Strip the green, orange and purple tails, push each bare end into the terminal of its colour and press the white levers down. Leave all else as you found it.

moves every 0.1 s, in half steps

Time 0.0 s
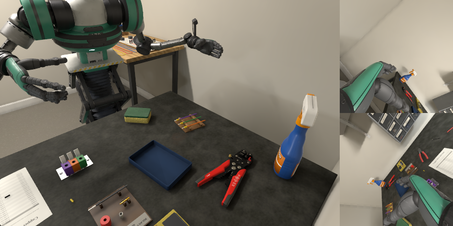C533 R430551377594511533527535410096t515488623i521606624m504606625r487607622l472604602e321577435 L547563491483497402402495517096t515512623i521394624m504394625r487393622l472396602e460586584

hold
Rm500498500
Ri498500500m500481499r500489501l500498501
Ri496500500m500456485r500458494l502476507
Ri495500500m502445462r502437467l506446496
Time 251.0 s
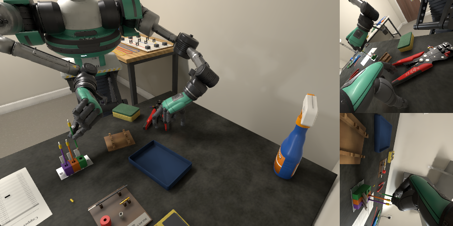C533 R438585356461543419587488452000t515539624i516553626m506544565r490542558l478541553e366521388 L502610402492600497598509518084t515502625i524404625m506404625r490460566l479461560e520561486

R500528500
R500536500e516516500
R500534502
R500520500 Lt501499499
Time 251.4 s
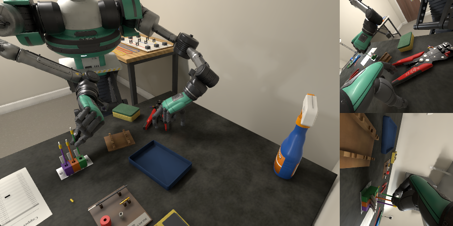C533 R438592356461543419587488452000t515539624i516553626m506544565r490542558l478541553e368524388 L502610402492600497598509518084t515502625i524404625m506404625r490460566l479461560e520561486

hold
R500500500t500506498i501492497
hold
hold
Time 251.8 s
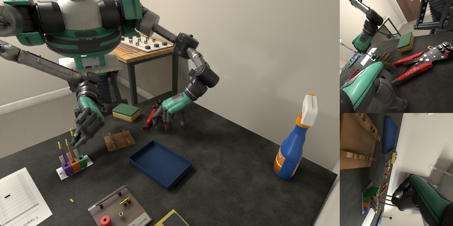C533 R438592356461543419587488452000t515538624i516553626m506544565r490542558l478541553e368525388 L502610402492600497598509518084t515502624i524404625m506404625r490460566l479461560e520561486

Lt500500501
hold
R500504500
R500508500
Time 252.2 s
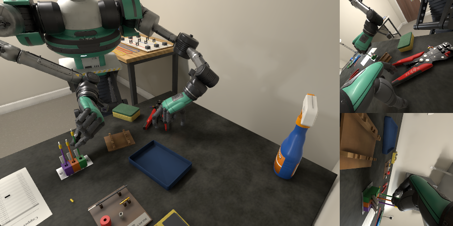C533 R438593356461543419587488452000t515538624i516553626m506544565r490542558l478541553e368525388 L502610402492600497598509518084t515503625i524404625m506404625r490460566l479461560e520561486

R502510500
R502508500
R500506500
R500504500
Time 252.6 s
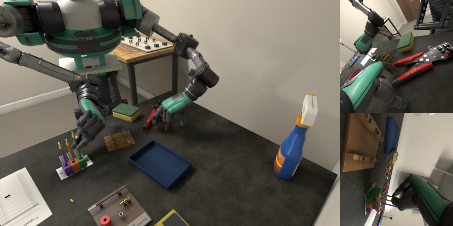C533 R438595356461543419587488452000t515538624i516553626m506544565r490542558l478541553e369526388 L502610402492600497598509518084t515502625i524404625m506404625r490460566l479461560e520561486

R500502500
hold
Lt500500499
hold
hold
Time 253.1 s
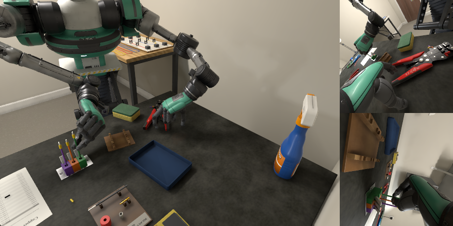C533 R438595356461543419587488452000t515538624i516553626m506544565r490542558l478541553e369526388 L502610402492600497598509518084t515503624i524404625m506404625r490460566l479461560e520561486

hold
R500502500
hold
R500504500 Lt500500501
hold
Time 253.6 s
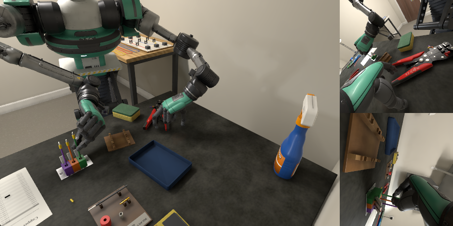C533 R438595355461543419587488452000t515538624i516553626m506544565r490542558l478541553e369527388 L502610402492600497598509518084t515503624i524404625m506404625r490460566l479461560e520561486

R500502500
hold
hold
R500502500
R500504500
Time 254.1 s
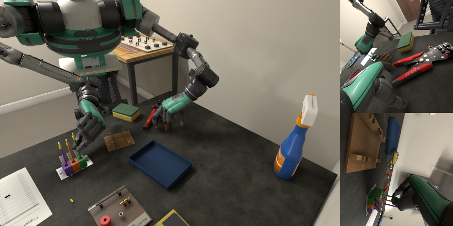C533 R438596355461543419587488452000t515538624i516553626m506544565r490542558l478541553e369527388 L502610402492600497598509518084t515502625i524404625m506404625r490460566l479461560e520561486

R500504500
R500504500t502507498i501494498
hold
hold
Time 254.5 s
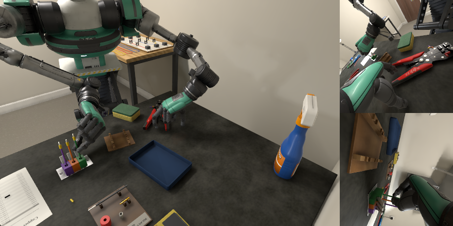C533 R438597355461543419587488452000t515538624i516553626m506544565r490542558l478541553e369527388 L502610402492600497598509518084t515502625i524404625m506404625r490460566l479461560e520561486

hold
R500502500 Lt499501499
R500506500
R500508500
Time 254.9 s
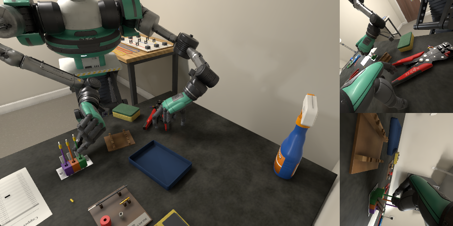C533 R438598355461543419587488452000t515538624i516553626m506544565r490542558l478541553e370528388 L502610402492600497598509518084t515503624i524404625m506404625r490460566l479461560e520561486

R500506500
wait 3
R500500500
R500502500
R500504500 Lt500500501
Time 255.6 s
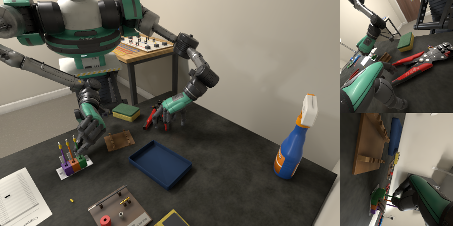C533 R438598355461543419587488452000t515538624i516553626m506544565r490542558l478541553e370529388 L502610402492600497598509518084t515503624i524404625m506404625r490460566l479461560e520561486

R500504500e498512500
R500504502e492518499
R500504500e490518499
R500504500
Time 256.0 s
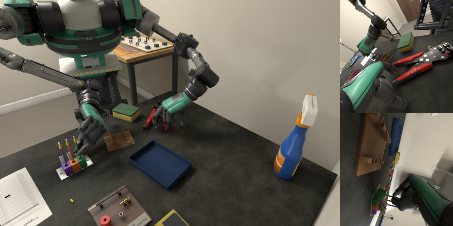C533 R438599356461543419587488452000t515538624i516553626m506544565r490542558l478541553e369531388 L502610402492600497598509518084t515503625i524404625m506404625r490460566l479461560e520561486

hold
hold
R498500500
R500498500 Lt500500499
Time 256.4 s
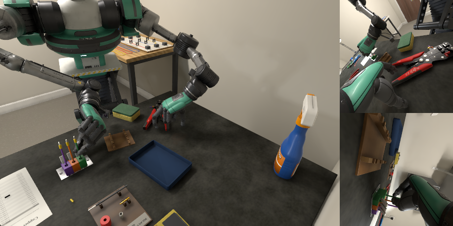C533 R438599355461543419587488452000t514539624i516553626m506544565r490542558l478541553e368532388 L502610402492600497598509518084t515503625i524404625m506404625r490460566l479461560e520561486

R500496500
R500496500
hold
hold
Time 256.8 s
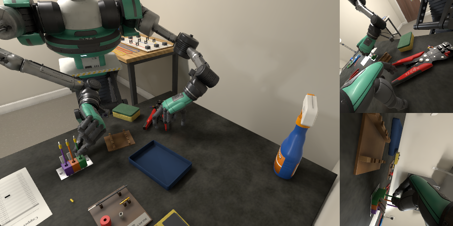C533 R438599355461543419587488452000t515538624i516553626m506544565r490542558l478541553e368531388 L502610402492600497598509518084t515503624i524404625m506404625r490460566l479461560e520561486

hold
R500486500
R500472500
R500464500 Lt500500501
R500464500
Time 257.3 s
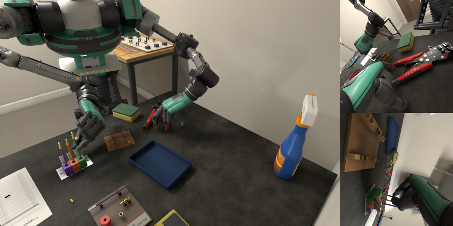C533 R438594355461543419587488452000t515538624i516553626m506544565r490542558l478541553e367529388 L502610402492600497598509518084t515503624i524404625m506404625r490460566l479461560e520561486

R500462500
R500464500 Lt501499500
R500476500
R500492500
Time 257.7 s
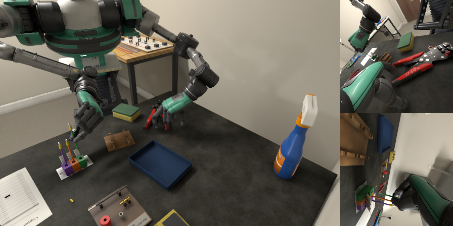C533 R438588355461543419587488452000t515538624i516553626m506544565r490542558l478541553e364526387 L502610402492600497598509518084t515503625i524404625m506404625r490460566l479461560e520561486

R500512500e510500501
R500524500
R500526500
R500522500
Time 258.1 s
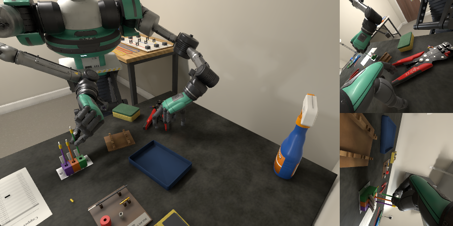C533 R438591355461543419587488452000t515538624i516553626m506544565r490542558l478541553e366527388 L502610402492600497598509518084t515503624i524404625m506404625r490460566l479461560e520561486

R500516500
R500512500
R500508500
R500508502
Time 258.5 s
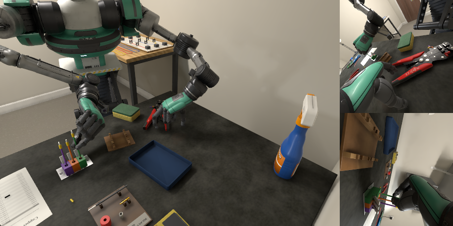C533 R438594355461543419587488452000t515538624i516553626m506544565r490542558l478541553e367529388 L502610402492600497598509518084t515503624i524404625m506404625r490460566l479461560e520561486

R500506502
R500506500
hold
Lt500499500
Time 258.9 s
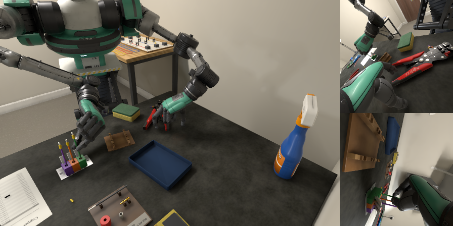C533 R438595355461543419587488452000t515538624i516553626m506544565r490542558l478541553e367530388 L502610402492600497598509518084t515503624i524404625m506404625r490460566l479461560e520561486

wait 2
R500496502
R500492504
R502492504
R502494504
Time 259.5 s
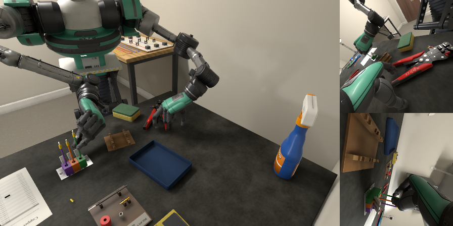C533 R438594356461543419587488452000t515538624i516553626m506544565r490542558l478541553e367529388 L502610402492600497598509518084t515503624i524404625m506404625r490460566l479461560e520561486

hold
R500500502
R500504500
R500506500
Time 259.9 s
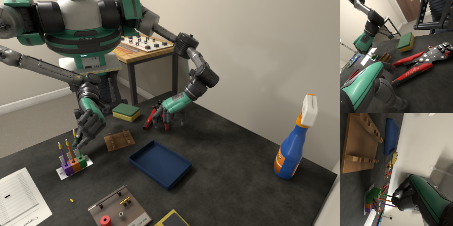C533 R439594356461543419587488452000t515538624i516553626m506544565r490542558l478541553e367529388 L502610402492600497598509518084t515503624i524404625m506404625r490460566l479461560e520561486

R500506500
hold
R500502500
hold
hold
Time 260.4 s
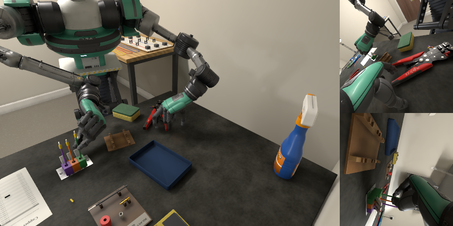C533 R439595356461543419587488452000t515538624i516553626m506544565r490542558l478541553e367530388 L502610402492600497598509518084t515503624i524404625m506404625r490460566l479461560e520561486

hold
R500504500
R500508500
R498510500
R498510498
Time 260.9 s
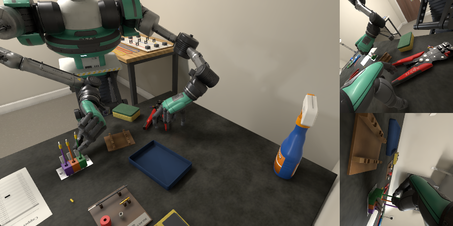C533 R439597356461543419587488452000t515538624i516553626m506544565r490542558l478541553e368531388 L502610402492600497598509518084t515503624i524404625m506404625r490460566l479461560e520561486

R498510498
R500510498
R500508500
R500506500
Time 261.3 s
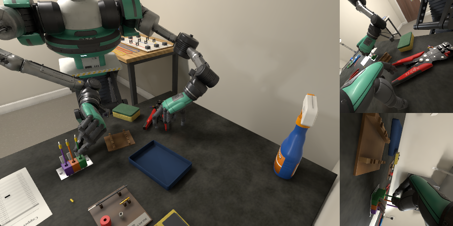C533 R438599356461543419587488452000t515538624i516553626m506544565r490542558l478541553e368532388 L502610402492600497598509518084t515503624i524404625m506404625r490460566l479461560e520561486

R500504500
R500504500 Lt501498501
hold
hold
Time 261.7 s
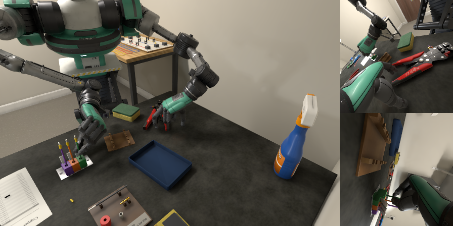C533 R438599356461543419587488452000t514539624i516553626m506544565r490542558l478541553e368532388 L502610402492600497598509518084t515503625i524404625m506404625r490460566l479461560e520561486

hold
Rt502505499i501495499 Lt501499500
R500500500t500502500i500498500
Rt500499500i500500499
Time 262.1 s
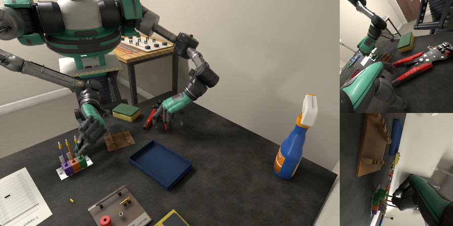C533 R438599356461543419587488452000t514539624i516554626m506544565r490542558l478541553e368532388 L502610402492600497598509518084t515503625i524404625m506404625r490460566l479461560e520561486

Rt500498500i500501500
Rt501498500i500502500
Rt501498500i500505500
Rt501495500i498513501m500500501r500500501l500500501 Lt501499500
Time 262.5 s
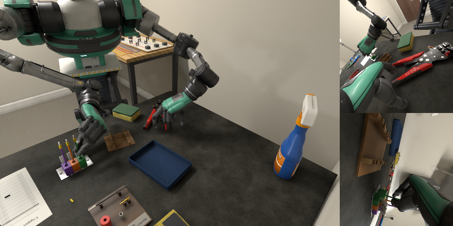C533 R438599356461543419587488452000t514535625i517552626m506544565r490542558l478541553e368532388 L502610402492600497598509518084t515503625i524404625m506404625r490460566l479461560e520561486

Rt501495500i498516500m500500505r500498503
R500498500t500497500i498511500m500500506r500498504l501497503
Rt500501500i500501498m500500506r500498504l501498503
Ri500497499m500499503r500499503l501499503
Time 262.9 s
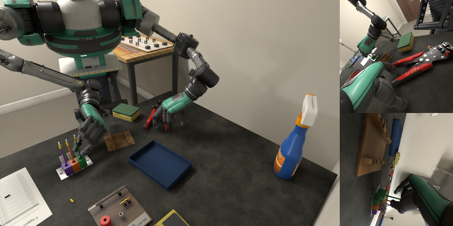C533 R438599356461543419587488452007t515532625i515563626m507544572r491540563l479539556e368532388 L502610402492600497598509518084t515503624i524404625m506404625r490460566l479461560e520561486

Rm500500502l500500502
Rm500500502r500500502l500500502
R498500502l500500502
Rt501505500i501494500r500501502l500500502
R498500500
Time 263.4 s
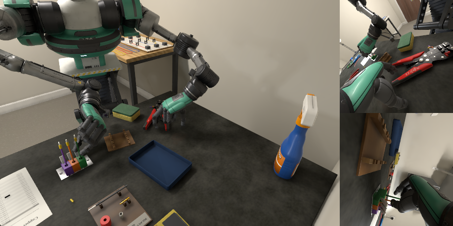C533 R438599356461543419587488452004t515533625i515561626m507543574r491540565l479539558e368532388 L502610402492600497598509518084t515503624i524404625m506404625r490460566l479461560e520561486

Rt500505500i501494500
Rt500505500i501494500
Rt500505500i501495500
Rt500502499i500497499
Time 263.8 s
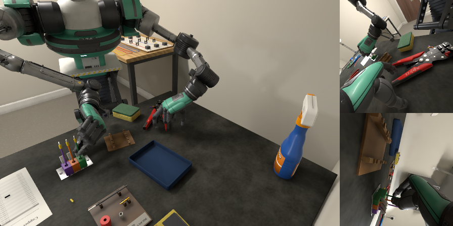C533 R438599356461543419587488452000t515538625i517555627m507543574r491540566l479539559e368532388 L502610402492600497598509518084t515503624i524404625m506404625r490460566l479461560e520561486

Rt501505497i501493497m500500498r499500499l500500499
Rt501508497i501493497m500500497r500500497l501500497
Ri501496498m500500497r500500497
Rt501508498m500500497r500500497l501501497 Lt500499500
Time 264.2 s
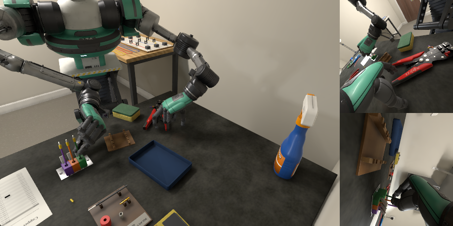C533 R438599356461543419587488452000t515537625i517551625m507543572r490540564l479539557e368532388 L502610402492600497598509518084t515503624i524404625m506404625r490460566l479461560e520561486

Rm500500497r500500497l500500498
Rm500500497r500500497l500500498
hold
Rm500500497r500501498l500501498
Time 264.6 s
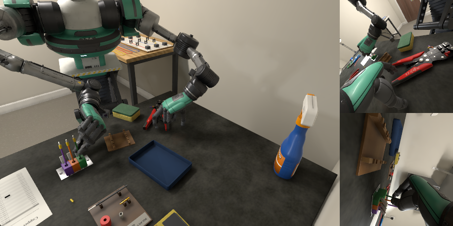C533 R438599356461543419587488452000t515537625i517551625m507543568r490540560l479539554e368532388 L502610402492600497598509518084t515503624i524404625m506404625r490460566l479461560e520561486

hold
hold
Rt501504499i500499500
Rt500499500i500501500m500500501r500499501l500499501
hold
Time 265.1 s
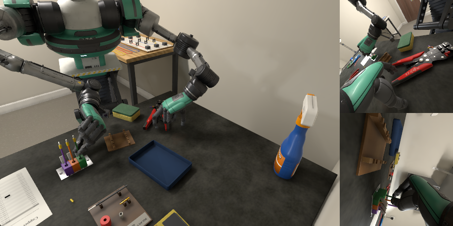C533 R438599356461543419587488452000t515536625i517552626m507543566r491541559l479540553e368532388 L502610402492600497598509518084t515503624i524404625m506404625r490460566l479461560e520561486

Rt500498500i500501500
Rt500498500i500503501
Rt500497500i499504501
Rt500493500i498515501m500500503r500500502l500500502
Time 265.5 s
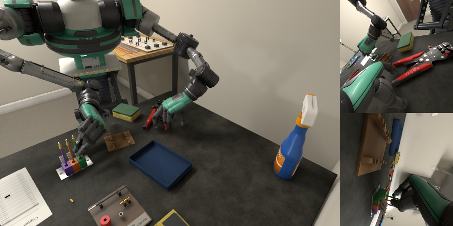C533 R438599356461543419587488452000t515533625i517554626m507543567r491540560l478539554e368532388 L502610402492600497598509518084t515503624i524404625m506404625r490460566l479461560e520561486

Rt500496499i498510499m500500505r500501504
Rt500499500i499505499m500500505
Rt500503500i500500499r499500503l501500502
Rm500500502
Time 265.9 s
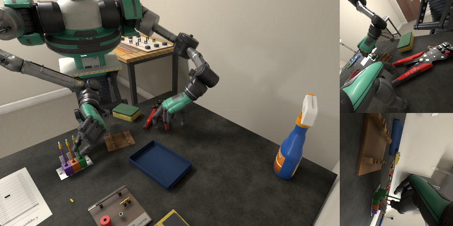C533 R438599356461543419587488452007t515530625i515562626m507543572r490541564l478539556e368532388 L502610402492600497598509518084t515503624i524404625m506404625r490460566l479461560e520561486

R498498496m500500502r500500502l500500502 Lt500498500
Rt500506500i500495500l500500502e502492500
Rt500506500r500500501l500500502
R500500500t500506500i500494500
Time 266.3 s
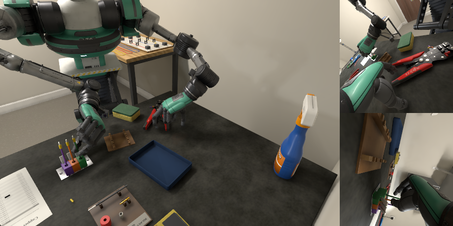C533 R438599355461543419587488452000t515536625i516558626m507543574r490540566l479539559e368531388 L502610402492600497598509518084t515503624i524404625m506404625r490460566l479461560e520561486

Rt500506500i501494500
Rt500506500i501494500
Rt500505499
Rt501508497i501492497m500500498r500500498l500500498 Lt501499501
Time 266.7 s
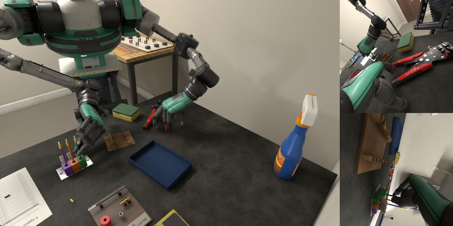C533 R438599355461543419587488452000t515540625i516555626m507543574r490540566l479539560e368531388 L502610402492600497598509518084t515502624i524404625m506404625r490460566l479461560e520561486

Ri501493497m500500497r500500497l501500497
Rt501511497i501492497m500500497r500500497
Ri501494498m500500497r500500497l501501497
Rm500500497r500500497
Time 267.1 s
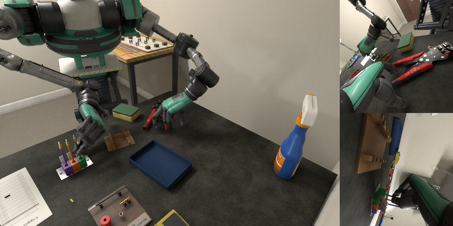C533 R438599355461543419587488452000t514539625i517552626m507543571r490540563l479539556e368531388 L502610402492600497598509518083t515502625i524404625m506404625r490460566l479461560e520561486

hold
Rt502511496m500500497r500501497l500501498
hold
hold
R500500504t501506499i500497500
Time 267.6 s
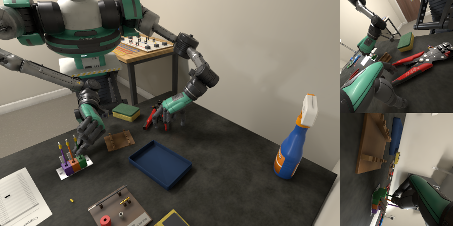C533 R438599355461543419587488452000t514539625i517552626m507543567r490541559l479541553e368531388 L502610402492600497598509518083t515502625i524404625m506404625r490460566l479461560e520561486

R502500504t500500501i500501500m500500501r500499501l500499501 Lt500500499
R502500504t500499500
Rt500498500i500501500r500500501
Rt500498499
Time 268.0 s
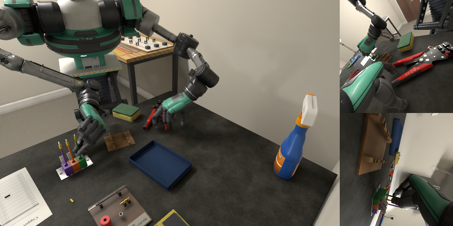C533 R438599356461543419587488452000t514538626i516554626m507543567r490540560l478540554e368532388 L502610402492600497598509518084t515503624i524404625m506404625r490460566l479461560e520561486

Rt500497500i499502501
Rt501493499i499507500m500500503r500500502l500500502 Lt500500501
Ri499507499m500500505
Rt501497499m500500505r500500502
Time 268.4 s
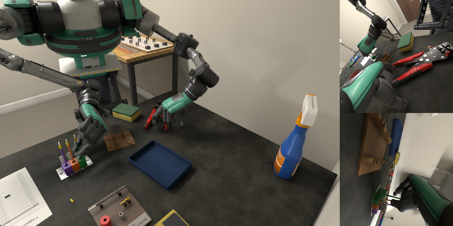C533 R438599356461543419587488452003t514533625i516558626m507543569r490540561l478540555e368532388 L502610402492600497598509518084t515503624i524404625m506404625r490460566l479461560e520561486

Rr500500502l500500502
Rt500506500i500496500m499500502r500500504l501499504
Rt500506500
Rt500506500i501495500
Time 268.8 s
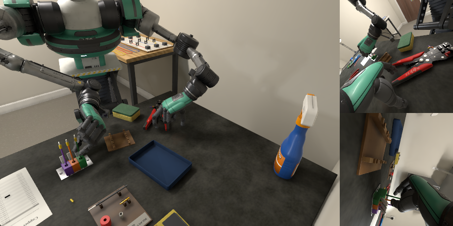C533 R438599356461543419587488452001t515535625i516558626m506543574r490540566l479539559e368532388 L502610402492600497598509518084t515502625i524404625m506404625r490460566l479461560e520561486

Rt500505500i501495500
Rt500505500i501495500
Rt500505500i500495500 Lt500500499
Rt500504498i500496498r500500499l500500499
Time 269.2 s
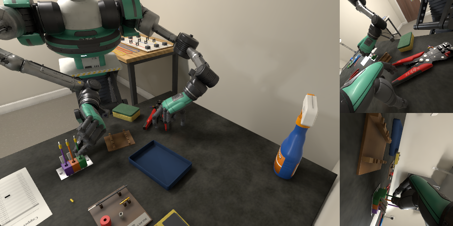C533 R438599356461543419587488452000t515539625i516555626m506543574r490540566l479539560e368532388 L502610402492600497598509518084t515502625i524404625m506404625r490460566l479461560e520561486

Rt501506497i501493497m501500497r500500497l500500498
Rl501500497
Rt501509498i501492498m500500497r500500497
Rm500500497r500500497l501500497
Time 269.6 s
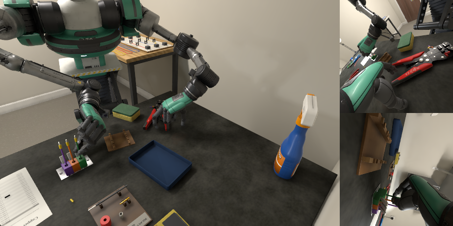C533 R438599356461543419587488452000t515539624i516554626m507543571r490540563l479539557e368532388 L502610402492600497598509518084t515503624i524404625m506404625r490460566l479461560e520561486

Rm500500497r500500497
hold
Ri501491497m500500497r500501498l500501499 Lt501500501
hold
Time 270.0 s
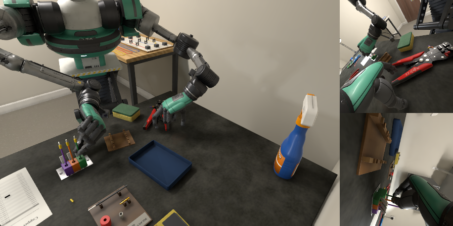C533 R438599356461543419587488452000t515540625i516554626m506544567r491541560l479539554e368532388 L502610402492600497598509518084t515503624i524404625m506404625r490460566l479461560e520561486

hold
Rm500501499r499501498l500501499
R500498500
R500492500 Lt500501500
R500486500500496500500
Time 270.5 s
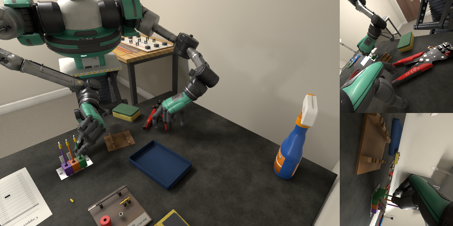C533 R438599356461543419587488452000t515540625i516554626m506544566r490542558l479541553e368531388 L502610402492600497598509518084t515502625i524404625m506404625r490460566l479461560e520561486

R498484502500490500500
R496482502500480500500
R496478500500472500500e445482497
R494474501500464500500e424490499
